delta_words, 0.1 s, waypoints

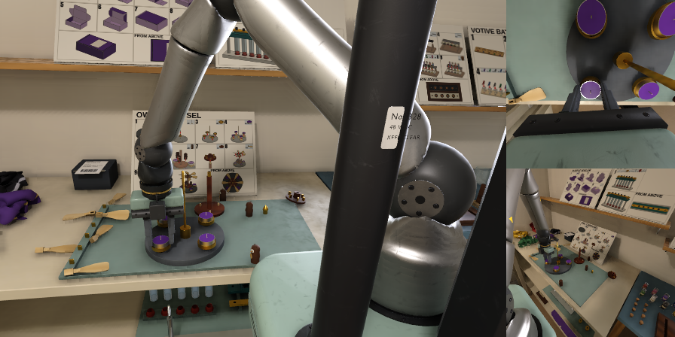R -201 439 643, 0 100 0, 97 0 25, 37. Camera 1295, 1 36 93, 100 -4 0

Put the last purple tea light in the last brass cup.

R right 0 open 14
